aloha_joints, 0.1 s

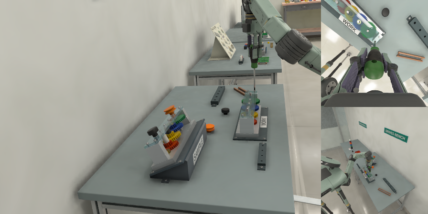R joints -37 115 53 103 53 115 71, 559 -145 273, 0 0 -100, 43 -90 0, 33. Torso joints 604. Base. Camera 915 1337 568, 5 -95 -32, -99 -2 -11
[-0.638, 2.009, 0.925, 1.803, 0.931, 2.016, 1.237, 0.27, 0.604, 0.000, 0.000, 0.000]

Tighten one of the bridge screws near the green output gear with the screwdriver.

[-0.626, 2.006, 0.934, 1.799, 0.941, 2.021, 1.733, 0.00, 0.604, 0.000, 0.000, 0.000]
